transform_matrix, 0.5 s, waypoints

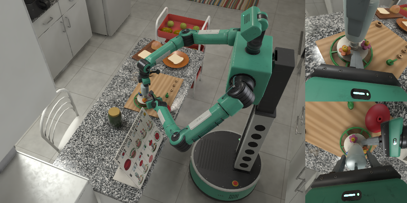R 673 -1 151, 1 0 -100, -56 83 -1, 66. L 637 22 62, 55 -63 -55, -75 -66 0, 0. Base. Camera 212 1365 1647, 19 -63 -75, -96 -27 -1
right matrix: -0.827 -0.562 0.006 0.673 -0.562 0.827 -0.002 -0.001 -0.004 -0.005 -1.000 0.151; gripper: 0.066
left matrix: 0.362 -0.754 0.548 0.637 -0.413 -0.657 -0.631 0.022 0.836 0.002 -0.549 0.062; gripper: 0.000
base: 0.000 0.000 0.000

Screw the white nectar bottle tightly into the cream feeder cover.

right matrix: -0.999 0.052 0.005 0.675 0.052 0.999 -0.004 -0.001 -0.005 -0.004 -1.000 0.151; gripper: 0.044
left matrix: 0.385 -0.752 0.536 0.635 -0.433 -0.659 -0.615 0.024 0.815 0.005 -0.579 0.046
